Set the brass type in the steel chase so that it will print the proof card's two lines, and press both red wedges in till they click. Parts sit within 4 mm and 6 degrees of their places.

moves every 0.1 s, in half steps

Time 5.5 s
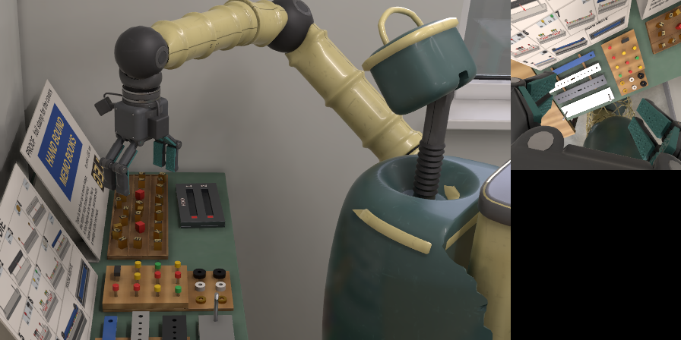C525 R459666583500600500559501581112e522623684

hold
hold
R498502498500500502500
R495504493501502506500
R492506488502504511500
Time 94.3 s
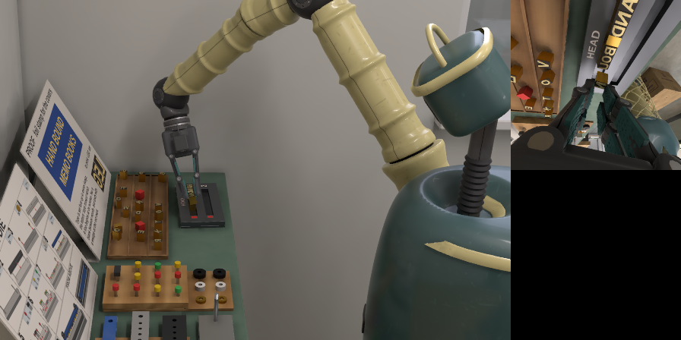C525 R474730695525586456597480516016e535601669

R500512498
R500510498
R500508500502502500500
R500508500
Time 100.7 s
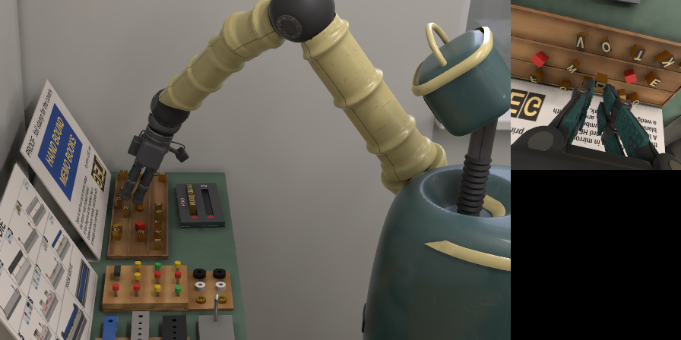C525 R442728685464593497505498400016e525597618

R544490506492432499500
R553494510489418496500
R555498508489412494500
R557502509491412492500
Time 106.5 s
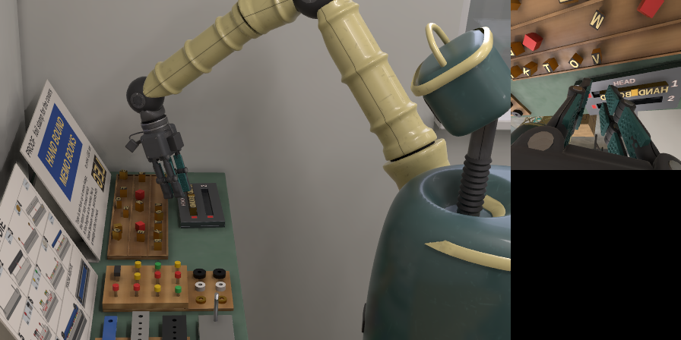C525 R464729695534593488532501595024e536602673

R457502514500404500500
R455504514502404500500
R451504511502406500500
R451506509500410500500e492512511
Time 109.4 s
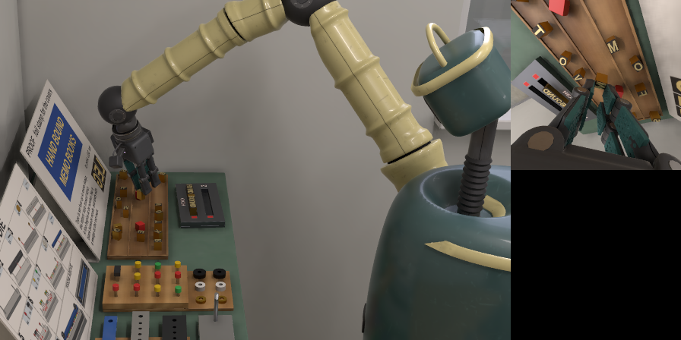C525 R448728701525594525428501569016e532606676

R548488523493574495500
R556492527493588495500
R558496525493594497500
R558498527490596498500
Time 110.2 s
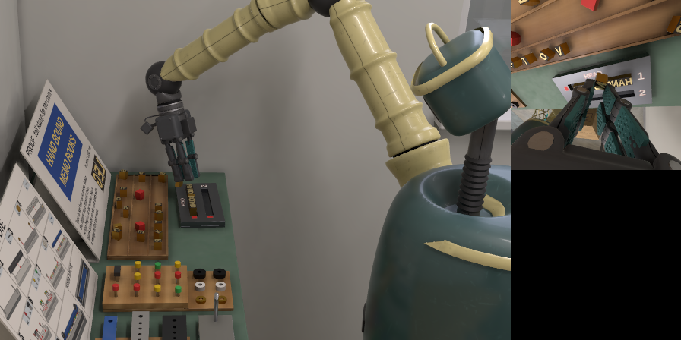C525 R471727712524592470553514584016e548604690

R548504527493594507500
R546506527495590507500
R542506524497582506500
R529508518499560504500
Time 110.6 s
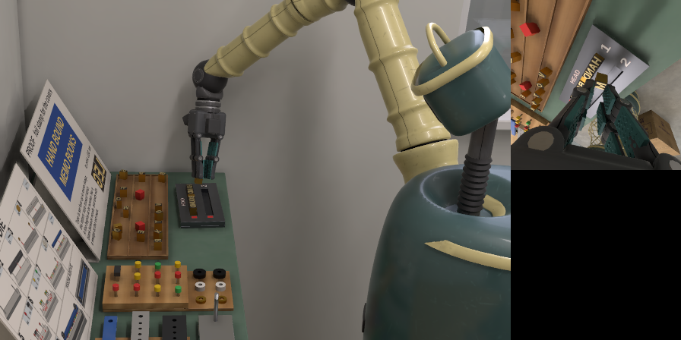C525 R482729719492591459595520526016e565598693

R516510511501536504500
R507508505502516502500
R504502501500504500500
hold
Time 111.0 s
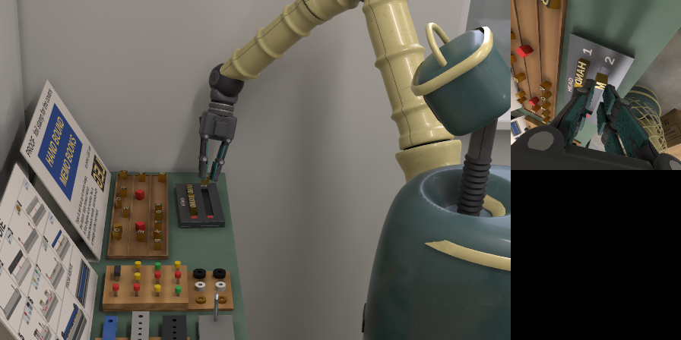C525 R483730720486591461597521515016e567597693

hold
hold
R498504498
R498508498
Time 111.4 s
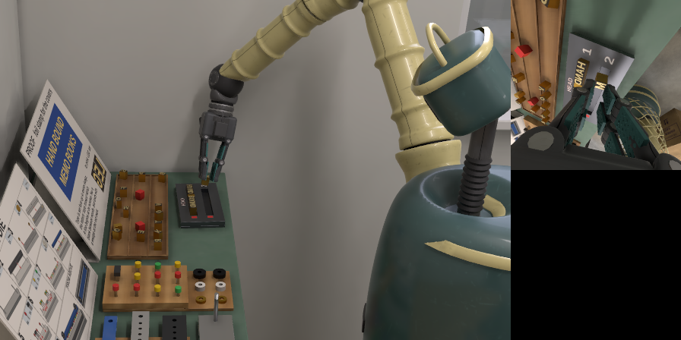C525 R483731720486591461597521515016e566598693

R498510498
R500510498
R500508498
R500508500
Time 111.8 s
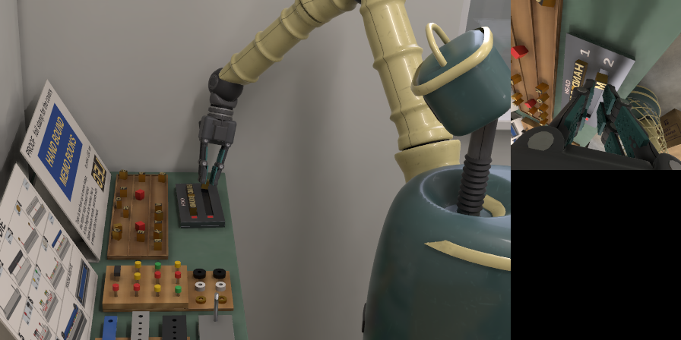C525 R483733719486591461597521515016e566598694

R500508500
R500508498
R500506498
R502504498
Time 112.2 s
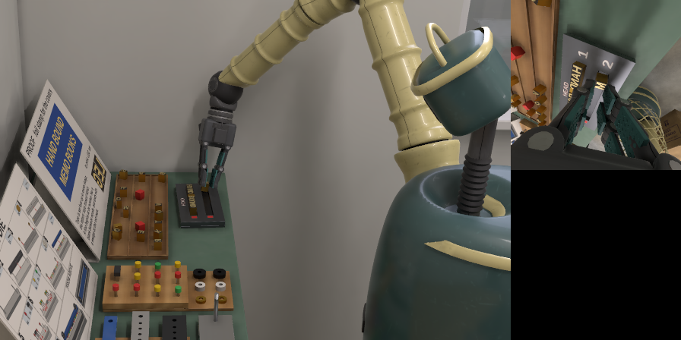C525 R483735719486591461597521515016e565599695

R502502500500500498500
R502502500501500494500
R498504498502500488500
R494504497503500482500
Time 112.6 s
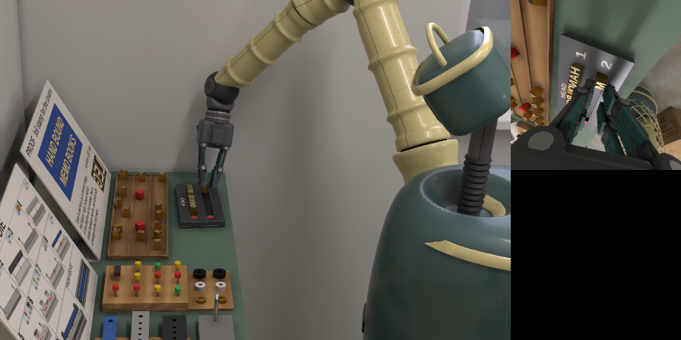C525 R483735719492592462598515515016e561599693

R492504499504500480500
R492506500504500480500
R494506501503500484500
R496504501502500490500
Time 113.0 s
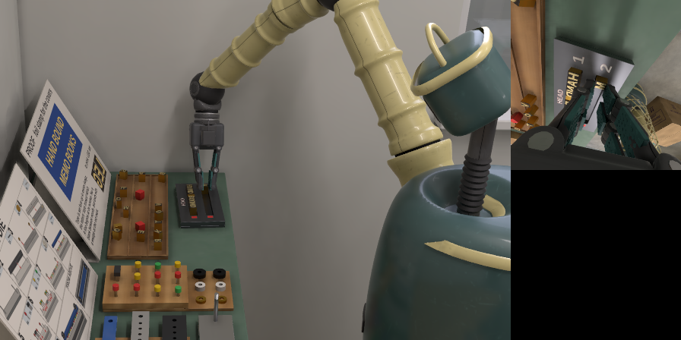C525 R481737720504593464599502515016e550601686

R498502502
R500500502500500498500
hold
hold
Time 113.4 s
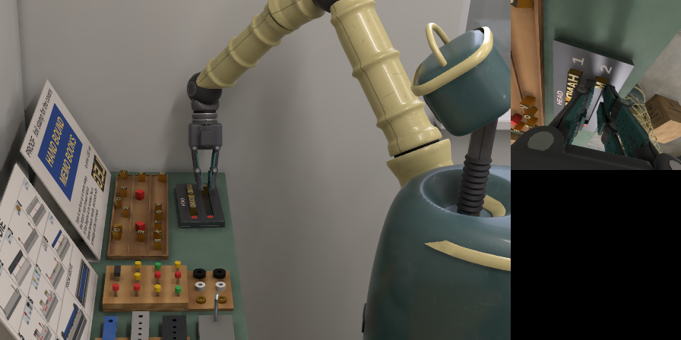C525 R481737720506593464599500515016e548602686

R500500500
R500500500502500500510
R500498500502500500508
hold
hold
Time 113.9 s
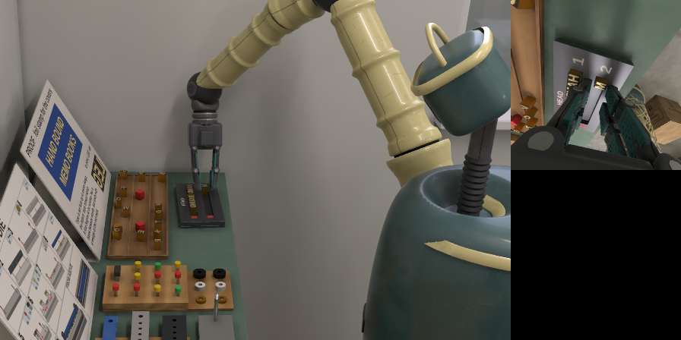C525 R481737720505593464599500515024e548601685

hold
R500494498
R500488498
R500480498
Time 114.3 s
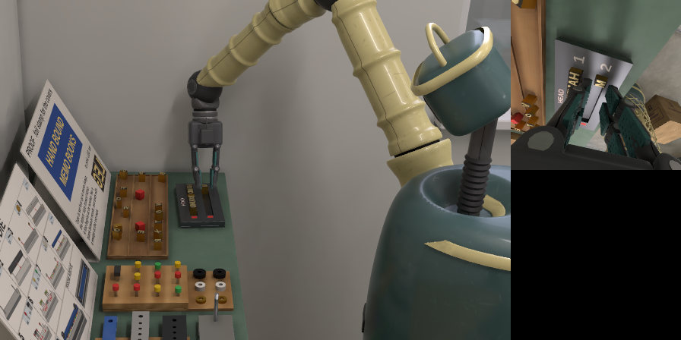C525 R481735720505593464599500515024e548601685

R498476498
R492476486498502500500
R483478470
R468482441496506499500
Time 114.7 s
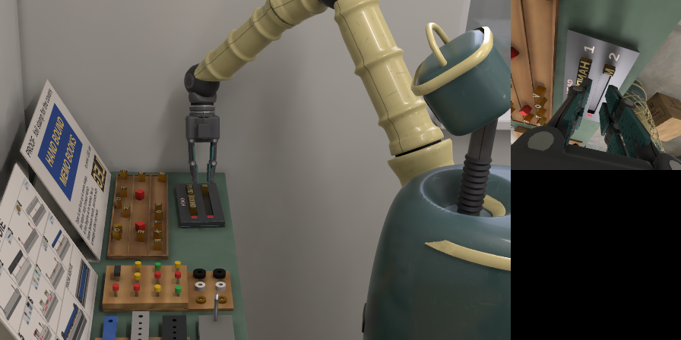C525 R477730713505593463599500513024e548598680

R455486416494510499500
R447492402494512499500
R444496396494512501500
R442496395494512501500
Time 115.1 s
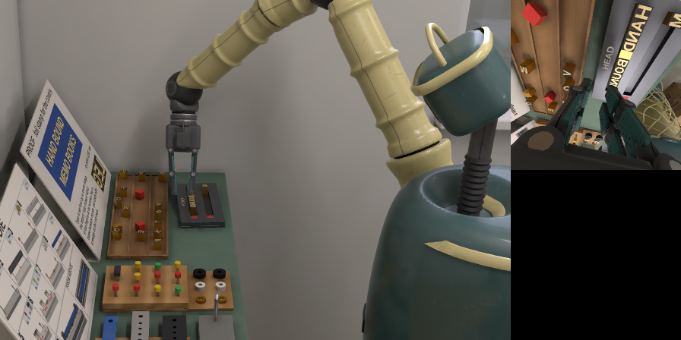C525 R467729694502591459600500505024e544596672

R442498395494512501500
R443500393494514501500
R444502396494514501500
R446504400494512501500
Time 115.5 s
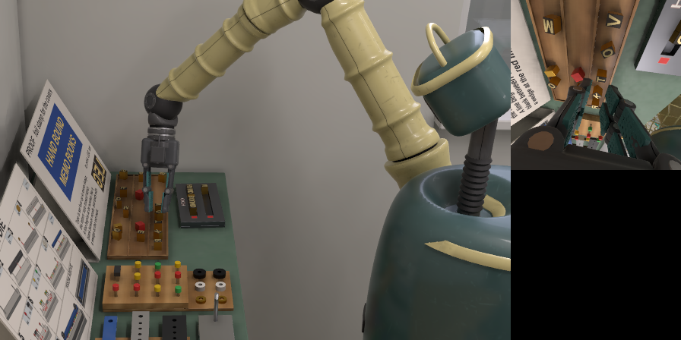C525 R453729669498589455600499495024e536596660

R450508409493510503500
R464510434493508503500
R479510459496506501500
R491506482
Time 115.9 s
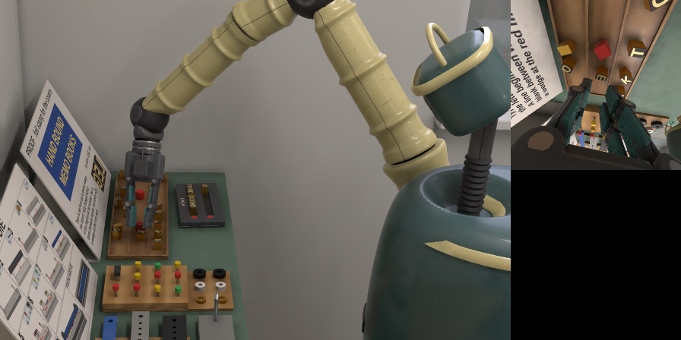C525 R448731659496588453600500490024e533597657

hold
hold
R500500500
hold
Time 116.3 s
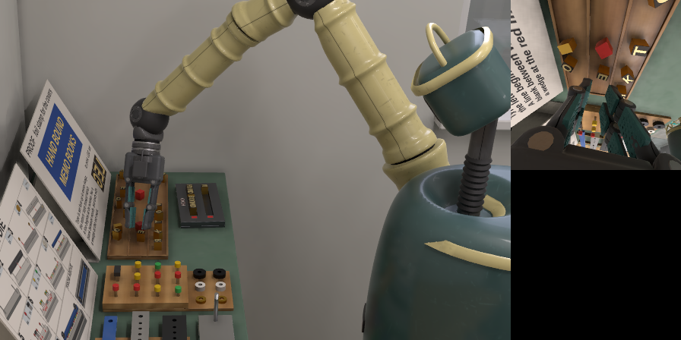C525 R448731658495588453600500490024e533597657

R500508500
R502516500
R502520500
R502516500
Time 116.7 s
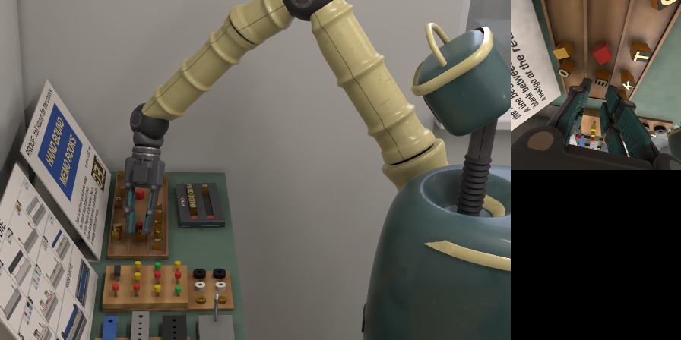C525 R448735659495588453600500490024e532598658

R500510498
R500506498500500500476
hold
hold
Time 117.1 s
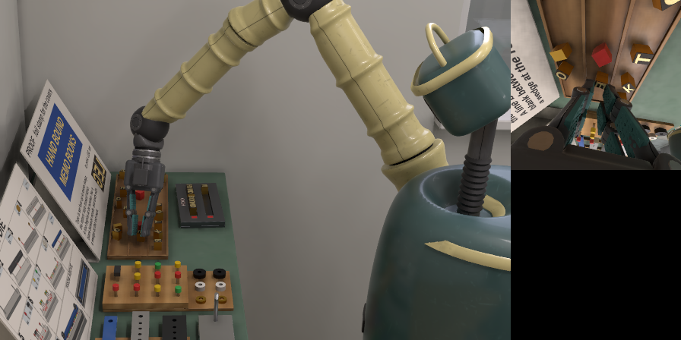C525 R448736658495588453600500490016e531599659

R500500500
R500498500
R500492500
R500482500
R500470500
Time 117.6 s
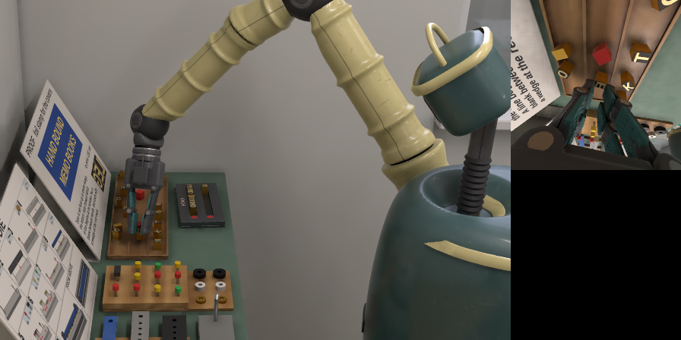C525 R448734659495588453600500490016e532598658

R502462500
R508466510500498502500
R518474526500496502500
R532482555501494504500
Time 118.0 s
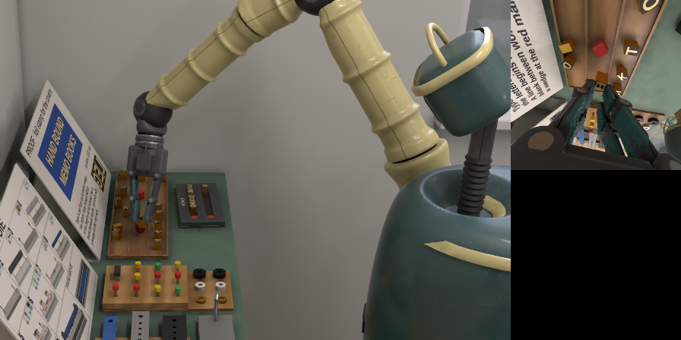C525 R450727661495588453600501492016e537595659

R546488578500490508500
R558494590500488510500
R561496597500488508500
R561500597500488508500
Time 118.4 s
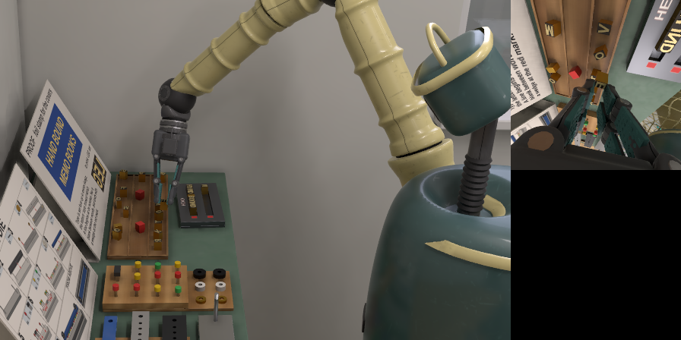C525 R462726680492587452600508500016e548594672

R561502599500488508500
R561504599500488510500
R561504599500488510500
R557508594500488508500
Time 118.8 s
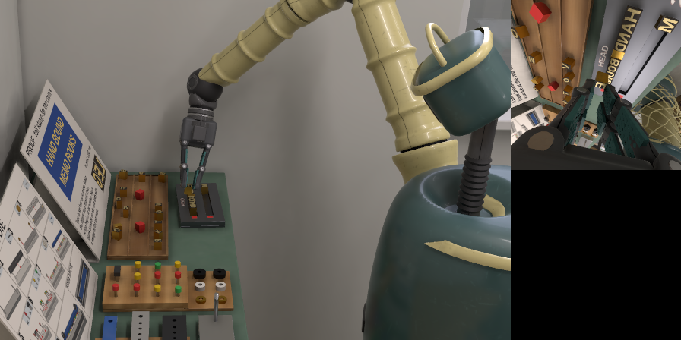C525 R475727702490586451598517508016e560597688

R551508585501488506500
R537512562501492504500
R524512537501496504500
R509506516
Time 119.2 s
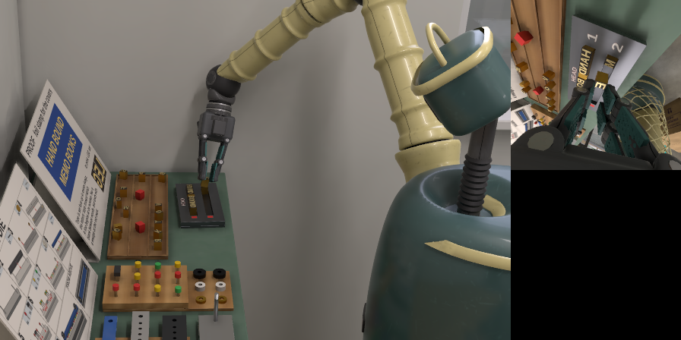C525 R483729717489586450597521514016e567600698

R502500502
hold
hold
hold
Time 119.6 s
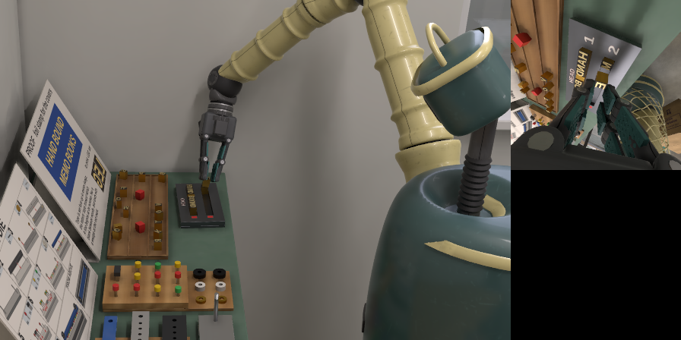C525 R484730717489586450597521514016e567600698

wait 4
R498500498
R498504498
R498510498500498500500
R498512498
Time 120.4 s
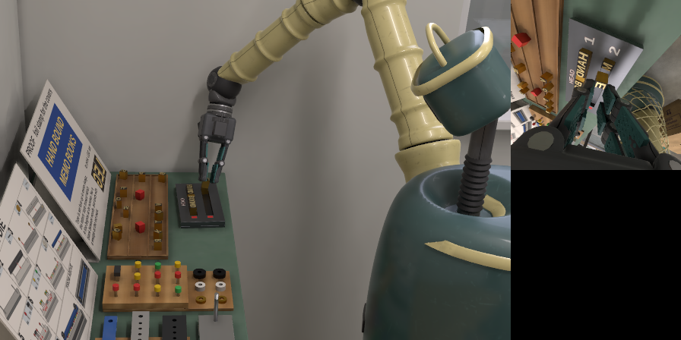C525 R483731717489586450597521515016e567601698

R500510500
R500508500
R500508498
R500508498
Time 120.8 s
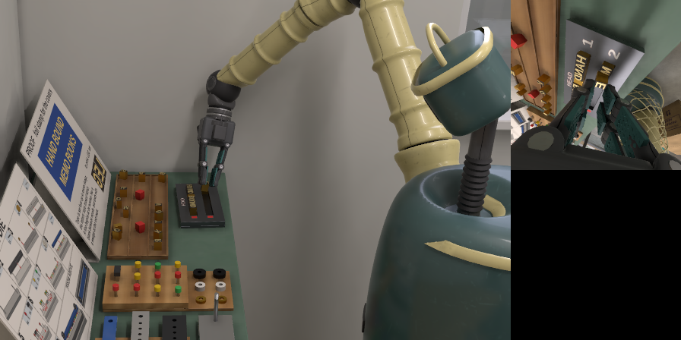C525 R483733717489586450597521515016e566602699

R502508498
hold
R504502501
R502502500501500496500
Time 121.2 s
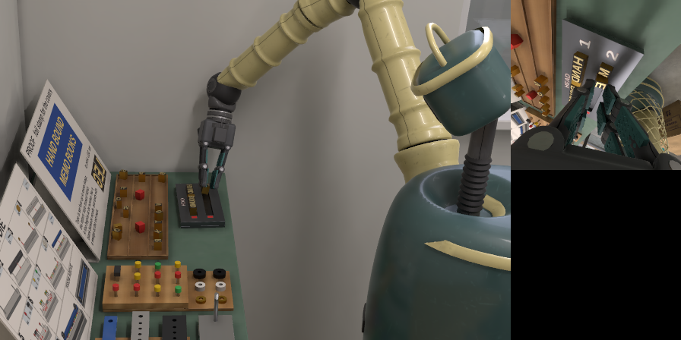C525 R484734717489586450597521515016e566603700

R498502500501500492500
R494504497503500486500
R493504497504500480500
R492504499504500480500
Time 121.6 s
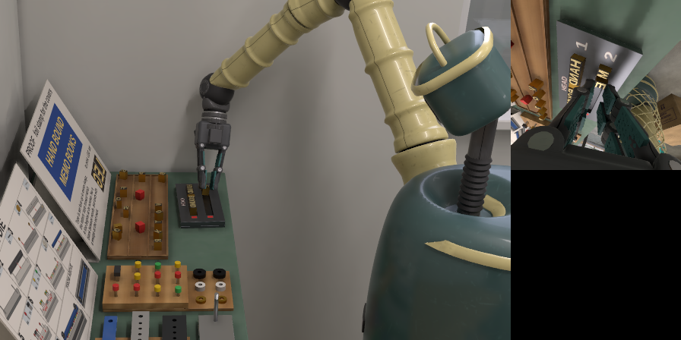C525 R483735717498587451598511515016e558603695

R492506500503500482500
R494506501503500486500
R495504503501500492500
hold
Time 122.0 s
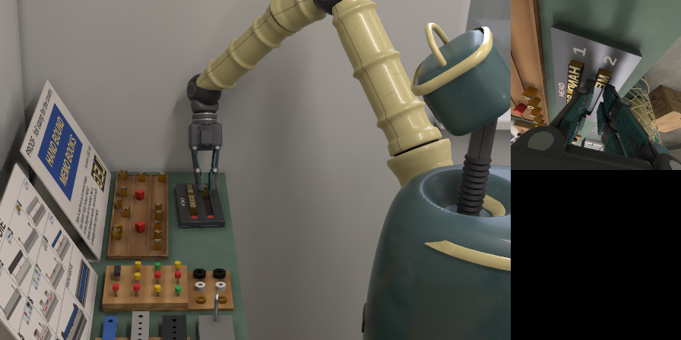C525 R482737717507588453599500515016e549604691

hold
R500500500500500502510
R498500500500500500508
hold
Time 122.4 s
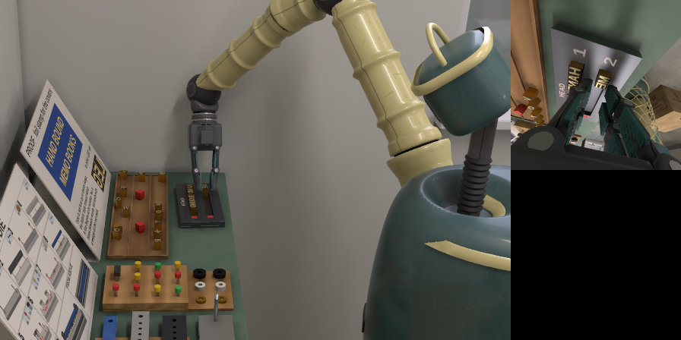C525 R481737717507588453599500515024e549605691

hold
hold
R502494498
R500488498
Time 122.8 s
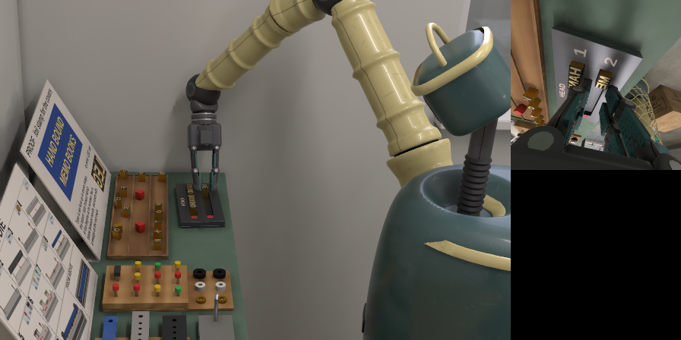C525 R481736717507588453599500515024e549604691

R500480500
R500476500
R491476492500490500500
R481476484500478500500
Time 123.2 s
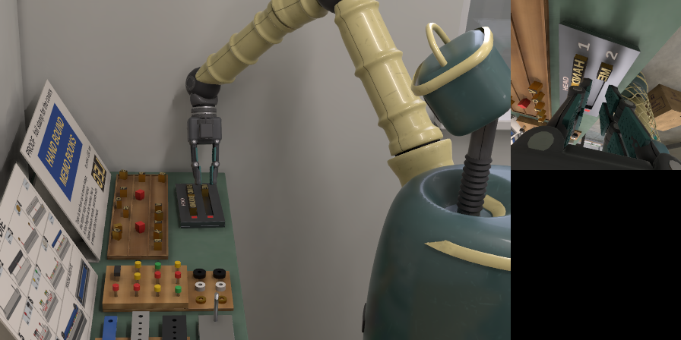C525 R481732717508588453598500518024e550603689

R457480467500458500500
R438486452500436500500
R421494442500422500500
R416498439500416500500
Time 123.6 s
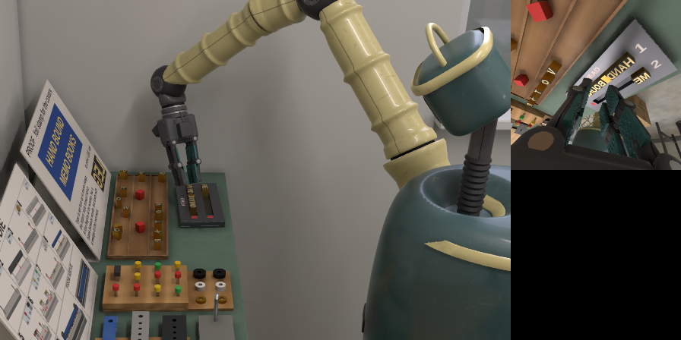C525 R468728708527588461581501558024e538606684

R414498439500414500500
R414500439500414500500
R415504443500416500500
R420508448500422502500
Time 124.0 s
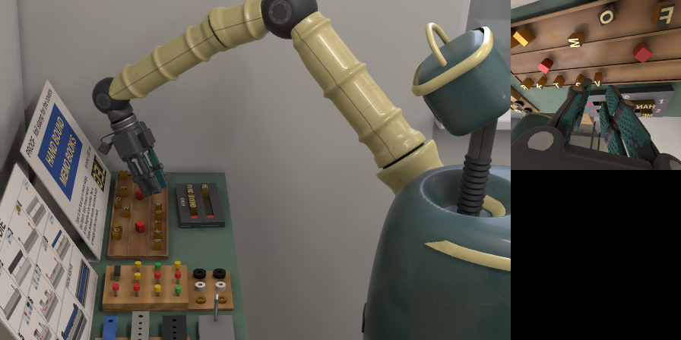C525 R449729695545588486529501596024e521614673

R438512460500442502500
R462512474500464500500
R482508488500482500500
R494504497
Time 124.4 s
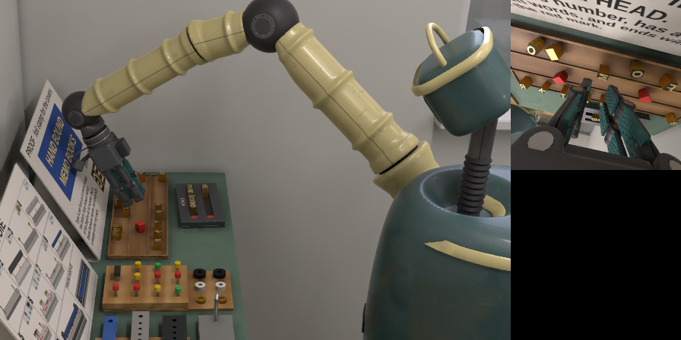C525 R440731689548588500497501600024e513618667

hold
hold
hold
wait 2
R502500500
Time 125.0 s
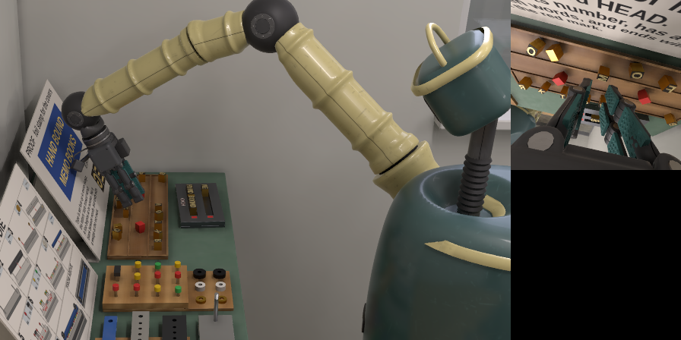C525 R440731689547588500497501600024e513618667

hold
hold
R502506500
R502514502502500500500
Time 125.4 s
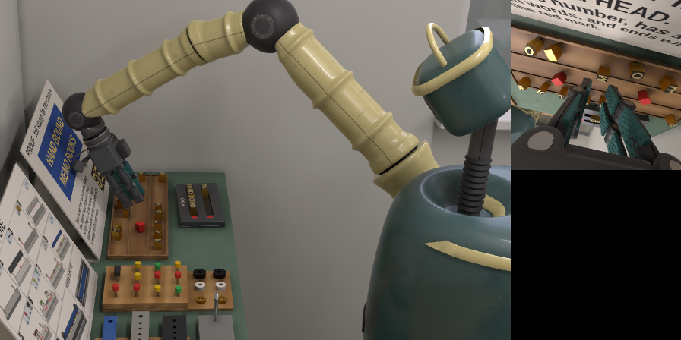C525 R440732690547588501497501600024e513619667

R502520502
R500518500
R500512498
R500506498500500502476
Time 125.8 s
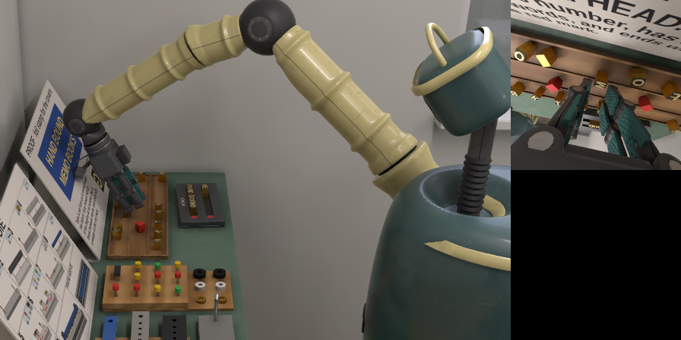C525 R440736690547588501497500600024e512620667

hold
R500500500500500500500
hold
R500498500
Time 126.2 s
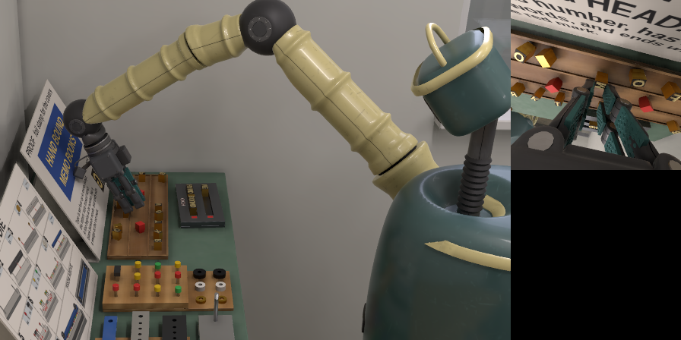C525 R440736690547588501497501600016e512620667

R500492500
R500482498
R500470498
R502462500500502500500
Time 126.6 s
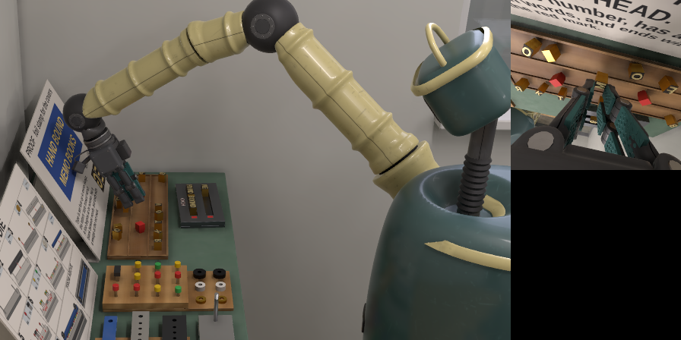C525 R440731690547588501497500600016e513618667

R511464506498510500500
R528472513496524499500e531484528
R554482528492548500500
R574488540489568502500
